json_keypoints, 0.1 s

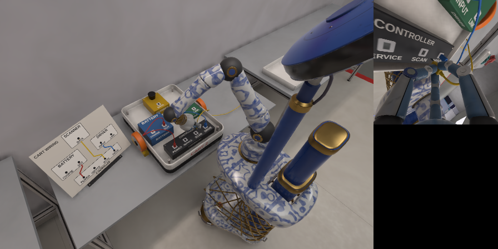R 363 151 929, 0 -62 -78, 0 -78 62, 7, tips 0 -5 144, 13 6 146, -14 6 146. Base. Camera -183 661 1824, 50 -41 -76, -63 -78 1
{"arm": {"points": [363.1, 225.6, 1023.6, 363.1, 161.7, 921.2, 363.1, 140.7, 937.8], "thumb": [0.0, -5.1, 144.4], "index": [12.9, 5.5, 146.3], "middle": [-13.8, 6.1, 145.8]}, "base": [0.0, 0.0, 0.000]}

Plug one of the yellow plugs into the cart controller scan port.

{"arm": {"points": [362.8, 225.3, 1019.7, 363.2, 159.2, 919.0, 363.2, 143.5, 931.4], "thumb": [0.0, -1.8, 142.4], "index": [-13.1, 0.4, 130.3], "middle": [11.1, 0.1, 130.9]}}
